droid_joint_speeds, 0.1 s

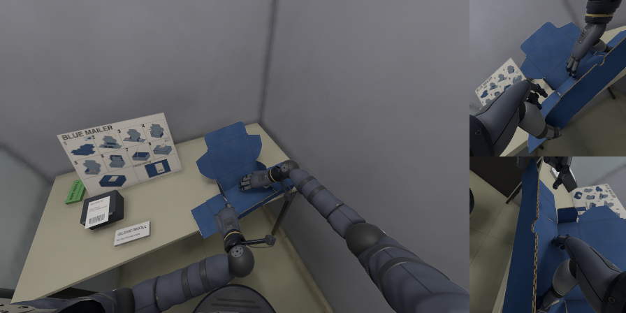R joints 38 19 -48 63 75 -58 -86, 578 -75 7, 28 5 -96, -12 99 2, 96, tips 15 -26 115, 21 119 116, 4 120 117, -13 120 113, -28 115 94. L joints 8 13 -67 107 -49 -93 82, 405 39 60, 39 14 -91, -86 -31 -42, 49, tips 15 -3 125, 15 -91 125, 6 -44 74, -10 -40 66, -22 -39 60. Torso joints 771. Base. Camera 128 4 703, 69 4 -73, 5 -100 0

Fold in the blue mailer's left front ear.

[0.00, 0.00, 0.00, 0.00, 0.00, 0.00, 0.00, 0.00, 0.000, 0.000, 0.000, 0.000, 0.000, 0.000, 0.000, 0.000, 0.000, 0.000, 0.000, 0.000, 0.000, 0.000, 0.000, 0.08, 0.22, 0.04, -0.05, -0.04, 0.29, 0.12, 0.48, 0.000, 0.000, 0.000, 0.000, 0.000, 0.000, 0.000, 0.000, 0.000, 0.000, 0.000, 0.000, 0.000, 0.000, 0.000, 0.000, 0.000, 0.000, 0.00]
